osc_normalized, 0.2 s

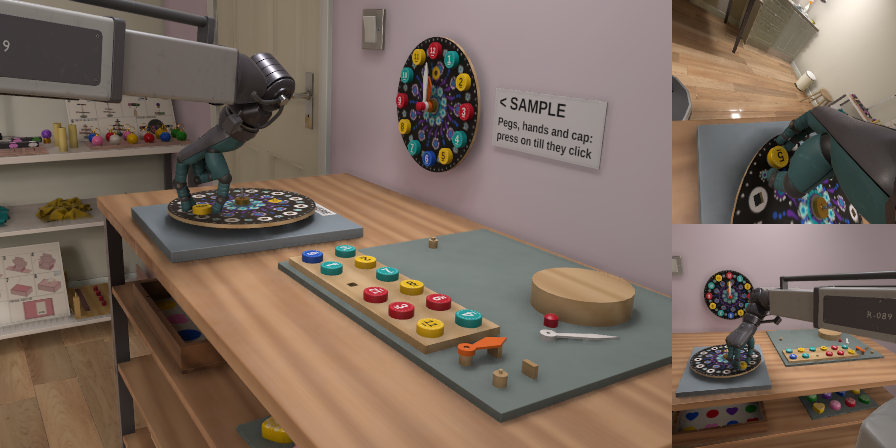R 588 289 65, 1 1 -100, -59 81 0, 36, tips 15 22 122, 24 73 123, 6 73 123, -8 29 72, -17 30 63. Base. Camera 137 -738 350, 55 79 -27, 82 -57 2

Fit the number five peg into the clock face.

[0.002, -0.001, 0.040, 0.000, 0.000, 0.000, 0.07, -0.001, -0.027, 0.000, 0.000, 0.033, 0.000, 0.000, 0.033, 0.000, 0.001, 0.000, 0.010, -0.004, 0.003, 0.016, 0.000, 0.000, 0.000]
